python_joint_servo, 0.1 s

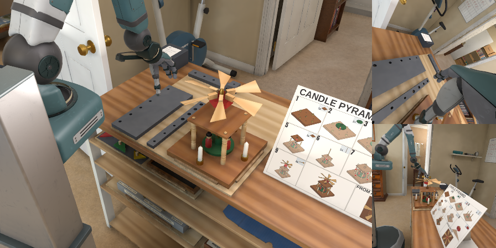R joints 14 31 138 -26 -20, 469 -101 216, -2 -21 -98, 100 3 -3, 96, tips 15 -12 123, 24 106 124, 6 106 126. Torso joints 810. Base. Camera -418 -545 843, 72 30 -63, 38 -92 -1
arm.servo_j([0.248, 0.535, 2.414, -0.457, -0.347])
arm.gripper.move(0.096)
arm.move_thumb(0.015, -0.012, 0.123)
arm.move_index(0.024, 0.106, 0.124)
arm.move_middle(0.006, 0.106, 0.126)
torso.move(0.810)
base.move(0.000, 0.000, 0.000)

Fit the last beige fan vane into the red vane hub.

finish()
